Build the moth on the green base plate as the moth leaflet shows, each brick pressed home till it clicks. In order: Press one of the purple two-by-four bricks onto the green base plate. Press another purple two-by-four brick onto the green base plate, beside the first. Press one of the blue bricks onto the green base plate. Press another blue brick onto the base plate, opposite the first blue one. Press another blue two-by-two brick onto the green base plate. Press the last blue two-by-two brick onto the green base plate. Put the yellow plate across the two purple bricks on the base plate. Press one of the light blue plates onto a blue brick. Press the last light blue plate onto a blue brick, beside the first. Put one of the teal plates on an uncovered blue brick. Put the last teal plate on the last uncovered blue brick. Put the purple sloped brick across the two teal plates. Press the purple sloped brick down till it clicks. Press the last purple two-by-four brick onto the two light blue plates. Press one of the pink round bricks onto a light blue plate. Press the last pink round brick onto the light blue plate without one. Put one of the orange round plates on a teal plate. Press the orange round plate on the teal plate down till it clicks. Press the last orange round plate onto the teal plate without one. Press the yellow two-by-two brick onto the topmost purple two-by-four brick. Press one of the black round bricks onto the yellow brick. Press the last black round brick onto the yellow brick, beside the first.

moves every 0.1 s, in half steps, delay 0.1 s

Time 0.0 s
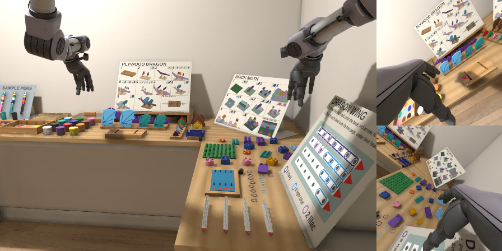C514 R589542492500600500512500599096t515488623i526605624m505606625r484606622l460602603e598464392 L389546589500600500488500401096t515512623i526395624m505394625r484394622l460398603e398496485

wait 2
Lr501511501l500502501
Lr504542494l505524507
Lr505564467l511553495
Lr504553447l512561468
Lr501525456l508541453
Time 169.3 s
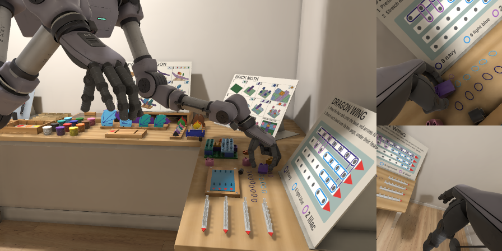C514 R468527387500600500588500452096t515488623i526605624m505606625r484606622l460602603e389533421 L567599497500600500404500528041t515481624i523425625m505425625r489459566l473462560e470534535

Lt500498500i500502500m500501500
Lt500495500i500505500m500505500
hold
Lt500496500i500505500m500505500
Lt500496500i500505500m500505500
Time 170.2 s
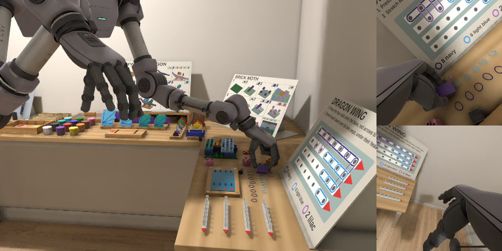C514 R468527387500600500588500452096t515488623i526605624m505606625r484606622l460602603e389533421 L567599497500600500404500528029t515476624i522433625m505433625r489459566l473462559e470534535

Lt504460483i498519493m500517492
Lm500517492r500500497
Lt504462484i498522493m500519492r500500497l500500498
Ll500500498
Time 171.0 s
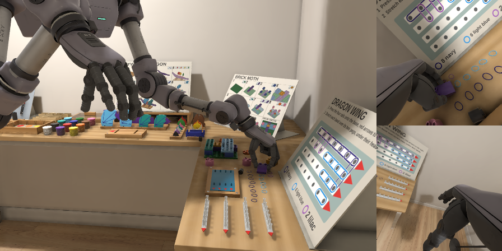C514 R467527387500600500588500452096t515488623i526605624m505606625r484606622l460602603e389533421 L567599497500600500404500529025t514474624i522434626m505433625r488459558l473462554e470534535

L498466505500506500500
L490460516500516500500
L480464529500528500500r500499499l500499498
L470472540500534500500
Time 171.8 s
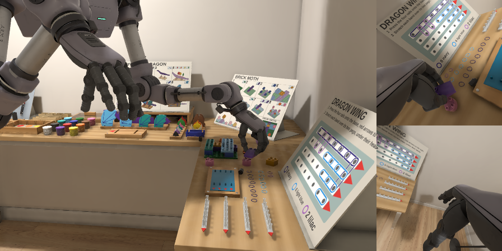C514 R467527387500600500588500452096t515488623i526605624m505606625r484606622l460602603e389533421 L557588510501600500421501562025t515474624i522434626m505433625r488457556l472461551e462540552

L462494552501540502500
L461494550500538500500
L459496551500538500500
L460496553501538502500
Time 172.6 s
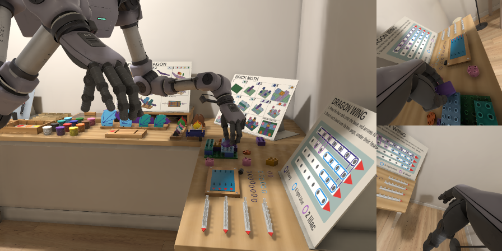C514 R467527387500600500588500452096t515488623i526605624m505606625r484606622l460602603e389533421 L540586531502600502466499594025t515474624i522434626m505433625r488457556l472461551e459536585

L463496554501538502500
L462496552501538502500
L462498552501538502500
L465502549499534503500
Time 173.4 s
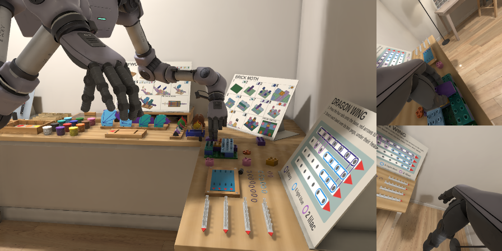C514 R467527387500600500588500452096t515488623i526605624m505606625r484606622l460602603e389533421 L528587548502600502508498600025t515474624i522434626m505433625r488457556l472461551e461524607

hold
hold
hold
L505504502498502510500
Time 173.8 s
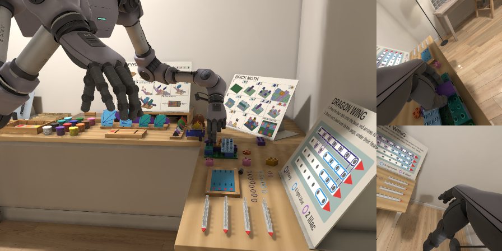C514 R468527387500600500588500452096t515488623i526605624m505606625r484606622l460602603e389533421 L527589549502600502510498600025t515474624i522434626m505433625r488457556l472461551e461525606

L511506504497504517500
L511504504498504514500
L503504501
L498506501
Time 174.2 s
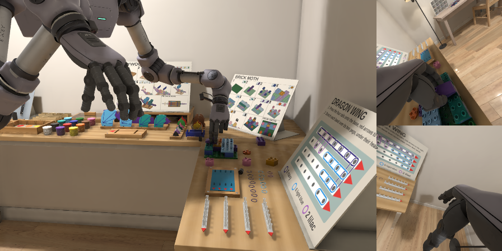C514 R468527387500600500588500452096t515488623i526605624m505606625r484606622l460602603e389533421 L528590549493600500512501599025t515474624i522434625m505433625r488457556l472461551e465525604

L500506500
hold
hold
L498502501
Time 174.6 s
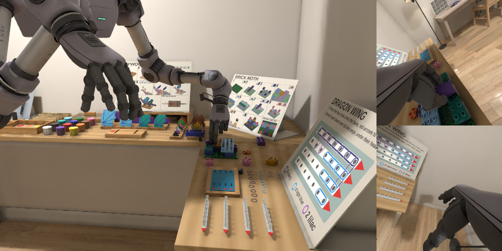C514 R468527387500600500588500452096t515488623i526605624m505606625r484606622l460602603e389533421 L528590549493600500512501599025t515474624i522434625m505433625r488457556l472461551e465526603

L498500501
L499500498502500504500
L499500498502500505500
L499502498t506461483l500499500
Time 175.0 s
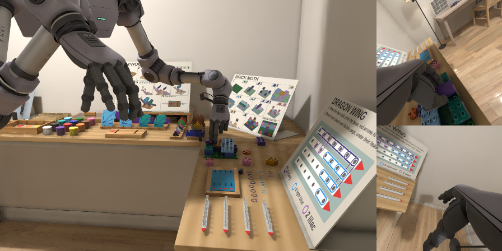C514 R467527387500600500588500452096t515488623i526605624m505606625r484606622l460602603e389533421 L528590549492600501512500599025t515474624i522434625m505433625r488457556l472461551e465526603

L500504500
L500506500
L500506500
hold
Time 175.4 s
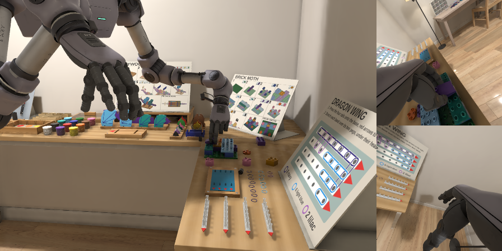C514 R468527387500600500588500452096t515488623i526605624m505606625r484606622l460602603e389533421 L528590549491600501512500599025t516474624i522434625m505434625r488457556l472460551e466526602

hold
L500506500501502502500
L501504502501504502500
hold
hold
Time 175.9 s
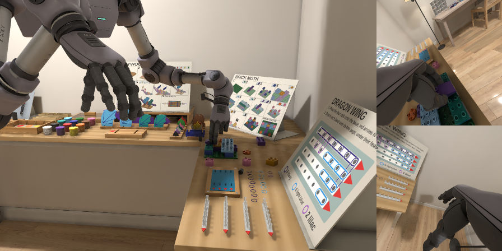C514 R468527387500600500588500452096t515488623i526605624m505606625r484606622l460602603e389533421 L528590549490600502514500599025t517474624i522434625m505434624r488457556l472460551e466526601

L501506502
hold
hold
hold
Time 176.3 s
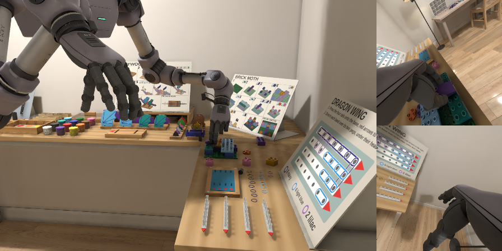C514 R468527387500600500588500452096t515488623i526605624m505606625r484606622l460602603e389533421 L528590549490600502514500599025t517474624i522434625m505434624r488457556l472460551e467526601

L501502502
L501500502
L498500501502504499500
L497500499501506497500
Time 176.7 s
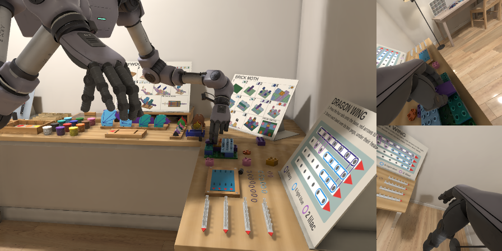C514 R468527387500600500588500452096t515488623i526605624m505606625r484606622l460602603e389533421 L529590549490600502514500599025t516474624i522434625m505434625r488457556l472460551e467526601

L497502499
L498504501
L500506500t503461483m500517493
L500506500
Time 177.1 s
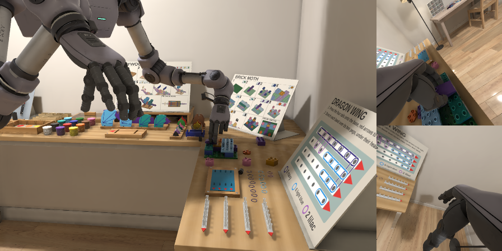C514 R468527387500600500588500452096t515488623i526605624m505606625r484606622l460602603e389533421 L528590549492600502517499599025t516474624i522434625m505434625r488457556l472460551e466527601

hold
hold
L500502500
L500500500
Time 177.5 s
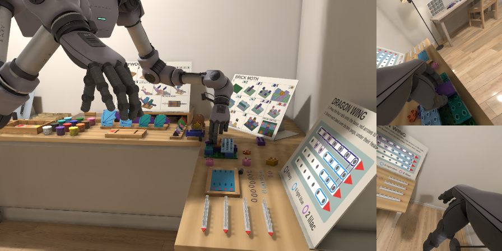C514 R468527387500600500588500452096t515488623i526605624m505606625r484606622l460602603e389533421 L528590549492600502517499599025t515474624i522434625m505434625r488457556l472460551e466527601

L500500500500500496500
L498500501500498491500
L498502501
L500504500
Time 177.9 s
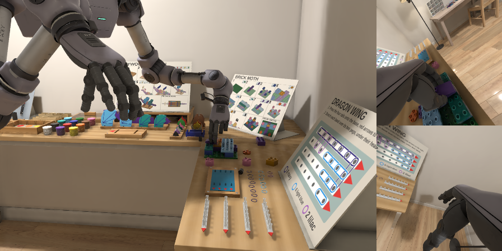C514 R467527387500600500588500452096t515488623i526605624m505606625r484606622l460602603e389533421 L528590549495600502516498599025t515474624i522434625m505433625r488457556l472460551e465526602

L502506499
hold
hold
L498506501500496500500
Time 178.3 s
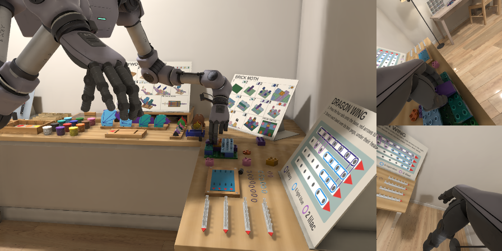C514 R468527387500600500588500452096t515488623i526605624m505606625r484606622l460602603e389533421 L529590549496600502515498599025t515474624i522434625m505433625r488457556l472460551e465526602

L497506499500492500500
hold
L497504499
hold
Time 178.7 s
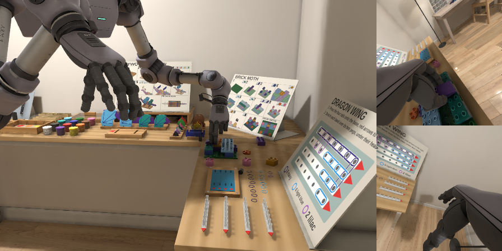C514 R468527387500600500588500452096t515488623i526605624m505606625r484606622l460602603e389533421 L528590549496600502512498599025t515474624i522434625m505433625r488457556l472460551e464526603

hold
L497508499499500498500
L497512499
L496514500500500496500
L496516500500500496500
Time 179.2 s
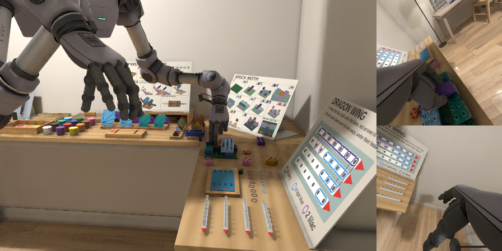C514 R468527387500600500588500452096t515488623i526605624m505606625r484606622l460602603e389533421 L529591549497600502512499599025t515474624i522434625m505433625r488457556l472460551e463526603

L496518500500500496500t506461483
L496520502498500496500t505461483m500518492
L496524502500500496500
L496526502500500496500
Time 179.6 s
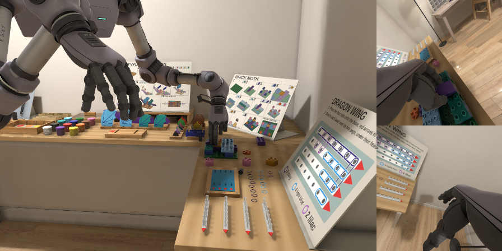C514 R468527387500600500588500452096t515488623i526605624m505606625r484606622l460602603e389533421 L528591549501600501512499599025t515474624i522434625m505434624r488457556l472460551e462526603

hold
hold
L498512501t503470489i499515495m500513495
L497504499t501489498i500505499m500505499
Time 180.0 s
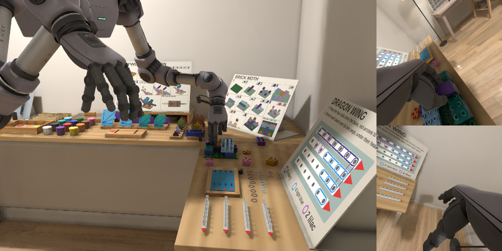C514 R468528387500600500588500452096t515488623i526605624m505606625r484606622l460602603e389533421 L528591549502600501512498599025t515474624i522434625m505434624r488457556l472460551e461526604

L497502499t500501500i500499500m500501500
Lm500499500
Li500499500
Lt500500499i500499500m500499500
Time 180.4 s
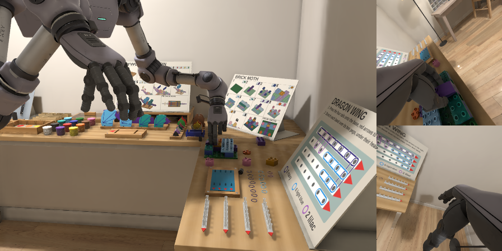C514 R468527387500600500588500452096t515488623i526605624m505606625r484606622l460602603e389533421 L528591549502600502512498599030t515477624i522432625m505432625r488457556l472460551e461526604

Lt500502500i500497500m500497500
Lt501506500i501492500m500492500r500501503l500501502
Lt501507500i501490500m500491500r500502506l500501504
Lt500504500i501490500m500495500r500503507l500501504
L500498500t499500500m500500501r500502506l500501505
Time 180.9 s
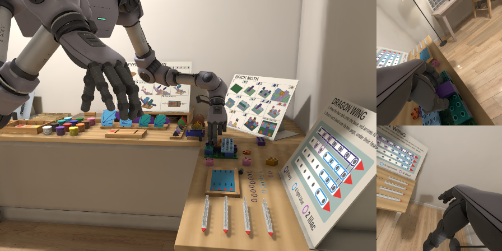C514 R468527387500600500588500452096t515488623i526605624m505606625r484606622l460602603e389533421 L528592549502600501512498599043t515483624i523425625m505424625r488459560l473461554e461526604

L500480500497500499500t500498500i500501500r500500504l500501504
L497462497494500501500i500503500r500500503l500501504
L486458484486500504500i500504501
L476468471478500505500
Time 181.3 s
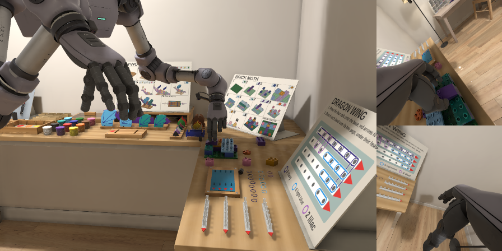C514 R468527387500600500588500452096t515488623i526605624m505606625r484606622l460602603e389533421 L527586547501600497512503599042t515481624i523424625m505426626r489460565l473462559e462523609

L480494474480500505500
L488520488488500503500
L496526495
L499520498
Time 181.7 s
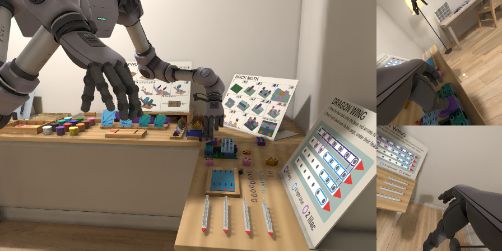C514 R467527387500600500588500452096t515488623i526605624m505606625r484606622l460602603e389533421 L524587543499599487512513598041t515481624i523425626m505426626r489460566l473462559e460523609

L500516500
L500516500
L500520500
L497524499t498501501
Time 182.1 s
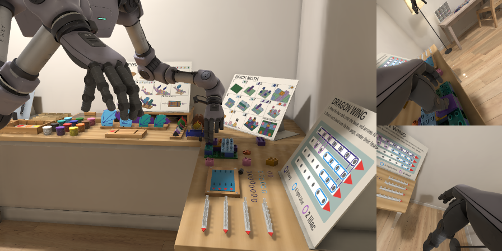C514 R468527387500600500588500452096t515488623i526605624m505606625r484606622l460602603e389533421 L524589544499599488512512599040t517480623i523425626m505426626r489460566l473462559e460524607

hold
L497520497
L497506497t496503502
L497492497
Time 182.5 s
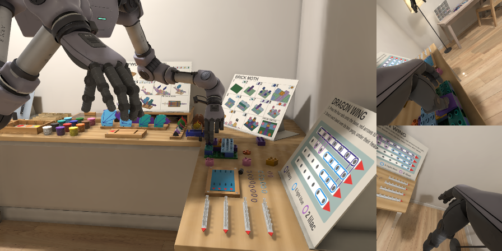C514 R468528387500600500588500452096t515488623i526605624m505606625r484606622l460602603e389533421 L524588544500599489512511599039t516480624i523425626m505426626r489460566l473462559e460524607

L498482496t496503502
L500478500t498502500
L500484500t501499500
Lt502499499
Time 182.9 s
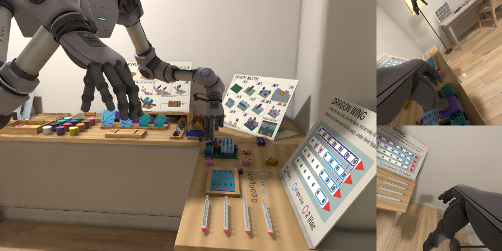C514 R468527387500600500588500452096t515488623i526605624m505606625r484606622l460602603e389533421 L524585543499599488512512599042t513482625i523425626m505426626r489460566l473462559e461522610

hold
L500500500
L501500502
L512492508500498500500
L525484513500492500500
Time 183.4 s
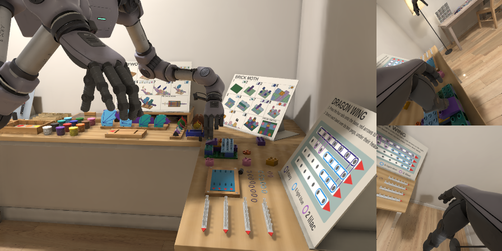C514 R467527387500600500588500452096t515488623i526605624m505606625r484606622l460602603e389533421 L524585543499599488512513599041t515482625i523425626m505426626r489460566l473462559e461522610

L538484520498480501500
L542492525499470503500
L545498526502464504500
L549498526502460504500
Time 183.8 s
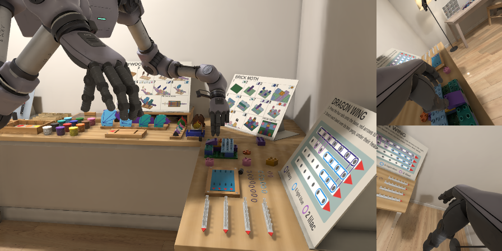C514 R468527387500600500588500452096t515488623i526605624m505606625r484606622l460602603e389533421 L532582548500599487496513599041t515482625i523425626m505426626r489460566l473462559e465517615

L551498525501458502500
L550500528501458502500
L550502528502460504500
L550500528503460503500
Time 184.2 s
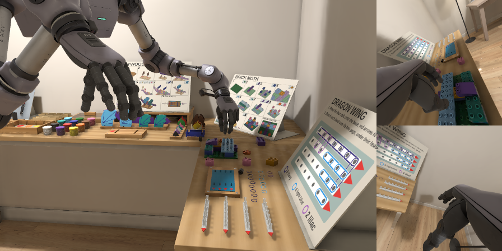C514 R468527387500600500588500452096t515488623i526605624m505606625r484606622l460602603e389533421 L541582552500599488470512595041t515482625i523425626m505426626r489460566l473462559e466515616

L552500527503460501500
L549500526503460501500
L549500526503460503500
L552500527503458503500
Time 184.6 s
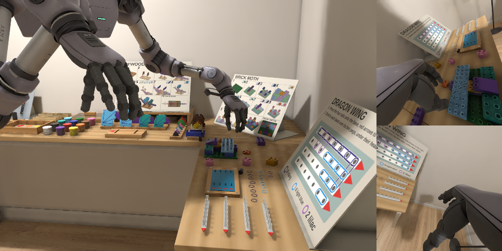C514 R467527387500600500588500452096t515488623i526605624m505606625r484606622l460602603e389533421 L553582559501599490442509581041t515482625i523425626m505426626r489460566l473462559e467517614

L551500525505460502500
L549502526505460502500
L551502525505458502500
L549502526505458502500
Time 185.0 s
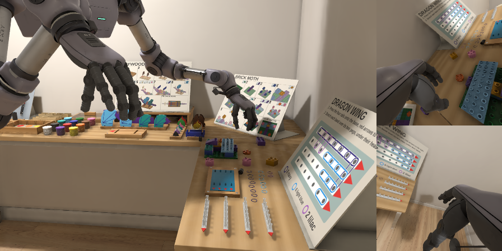C514 R468527387500600500588500452096t515488623i526605624m505606625r484606622l460602603e389533421 L563582564501600493421505561041t515482625i523425626m505426626r489460566l473462559e469520609

L552502527505458502500
L551504525505460502500
L551508525505460502500
L546512525508460503500
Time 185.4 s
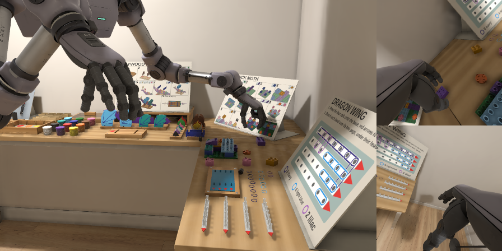C514 R468527387500600500588500452096t515488623i526605624m505606625r484606622l460602603e389533421 L574582570501600496407502536041t515482625i523425626m505426626r489460566l473462559e474524600

L540522521508462503500
L532530516505466502500
L517536508505476502500
L505534502504486500500
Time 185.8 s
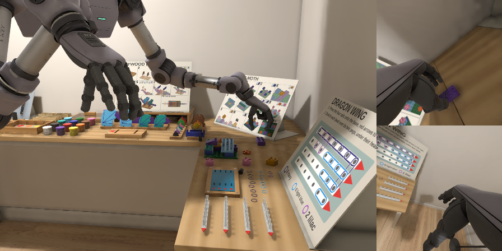C514 R468527387500600500588500452096t515488623i526605624m505606625r484606622l460602603e389533421 L582587574499600499401499511041t515482625i523425626m505426626r489460566l473462559e478527590

L499524498
L499510498502498499500
hold
L500500500
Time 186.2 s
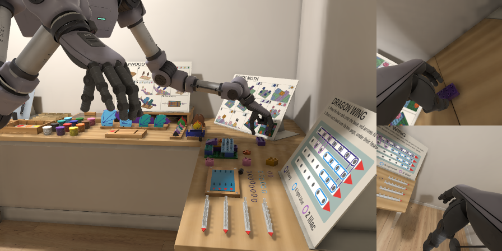C514 R467527387500600500588500452096t515488623i526605624m505606625r484606622l460602603e389533421 L582591574499600501400499506041t515482625i523425626m505426626r489460566l473462559e478529587

L500502500
L501516502
L502530504497500499500
L501538502
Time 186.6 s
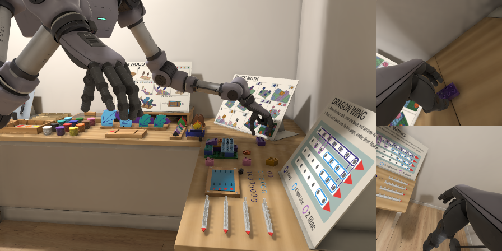C514 R468527387500600500588500452096t515488623i526605624m505606625r484606622l460602603e389533421 L582593574499600501400499506041t515482625i523425626m505426626r489460566l473462559e479529586

L498536501
L499522498
hold
hold
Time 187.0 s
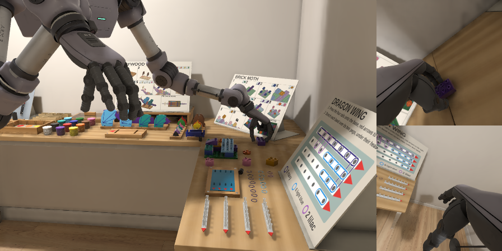C514 R467527387500600500588500452096t515488623i526605624m505606625r484606622l460602603e389533421 L582599574499600500400499506041t515482625i523425626m505426626r489460566l473462559e480529584

hold
Lt500498500i500503500m500502500
Lt500494500i499506500m500506500
Li499506500
Lt500495500i499507500m500506500
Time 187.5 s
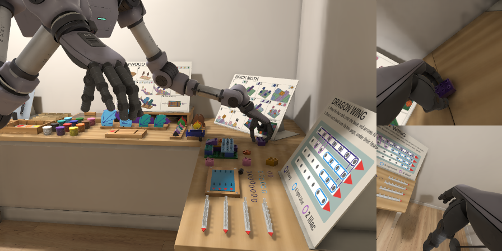C514 R468527387500600500588500452096t515488623i526605624m505606625r484606622l460602603e389533421 L582599575500600500400500506032t515477625i523430626m505430626r489460566l473462559e480529584

Lt500495500i499507500m500506500
Lt500499500i500502500m500506500
Lt501491498i500505498m500504498
Lt503475492i499512496m500509495r500499498l500500498
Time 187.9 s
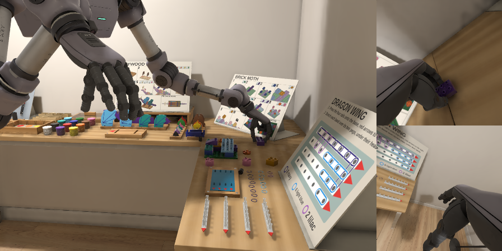C514 R468527387500600500588500452096t515488623i526605624m505606625r484606622l460602603e389533421 L582599575500600500400500506029t515477625i522434626m505434626r489460566l473462559e480529584

Lt504461484i498519493m500515492r500500497
Lt505459482i498521492m500518491l500500497
Li498522492m500519492r500500497
Lr500500497l500500498
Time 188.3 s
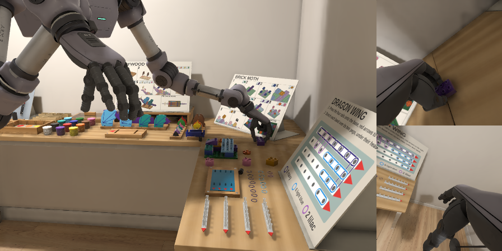C514 R467527387500600500588500452096t515488623i526605624m505606625r484606622l460602603e389533421 L582599575500600500400500506025t514474624i522434625m505434625r489460563l473462556e480529584

Ll500500498
Lr500500497l500500498
hold
L500498500m500520491r500499497l500499498
L500482500500502500500
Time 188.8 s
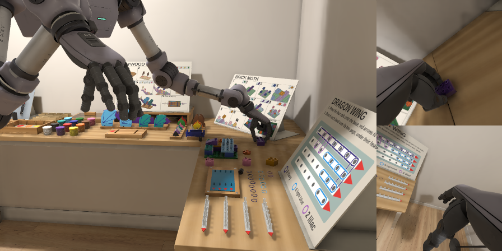C514 R468527387500600500588500452096t515488623i526605624m505606625r484606622l460602603e389533421 L582599575500600500400500506025t514474624i522434625m505433625r489460559l473462554e480529584

L498468501500506500500
L492464497500516500500r500499499l500499498
L484470490500526500500
L476476485500534500500
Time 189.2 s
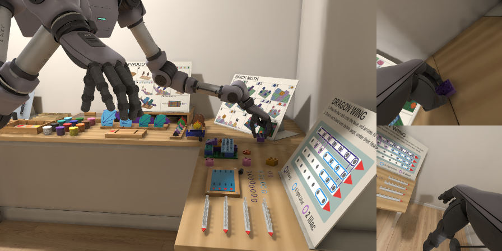C514 R468527387500600500588500452096t515488623i526605624m505606625r484606622l460602603e389533421 L581593574500600500401500514025t514474624i522434625m505434625r488459557l472461552e477528590

L471480480500538500500r500499499l500499499
L468484477500540500500
L467488475499538503500
L465490476499538503500
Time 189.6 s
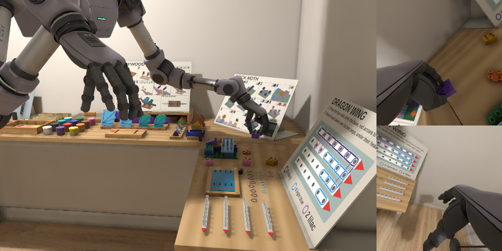C514 R468527387500600500588500452096t515488623i526605624m505606625r484606622l460602603e389533421 L575589570500600501408500539025t514474624i522434625m505434625r488457556l472460551e474526596

L465492476498538501500
L465494476498540501500
L465496476498538501500
L465496476501538502500
